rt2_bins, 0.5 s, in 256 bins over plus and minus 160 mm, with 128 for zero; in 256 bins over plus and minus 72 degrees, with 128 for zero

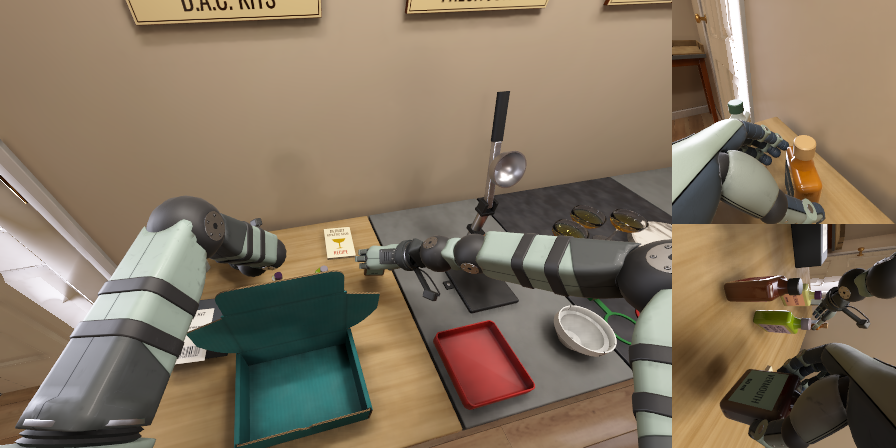R 579 -37 89, 57 8 -82, -12 99 1, 49, tips 12 9 104, 18 71 105, 3 71 105, -11 65 102. L 622 363 57, 75 14 -64, 17 -99 -2, 63, tips 13 -3 105, 18 -78 106, 3 -80 105, -10 -79 102. Base. Head 7 45. Camera 137 10 662, 70 9 -71, 12 -99 0

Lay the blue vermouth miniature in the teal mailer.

0 128 128 128 128 128 128 147 129 128 129 128 128 128 128 128 128 128 128 128 139 129 119 128 128 128 47 128 128 128 128 128 128 128 128 128 128 128 128 128 128 128 128 128
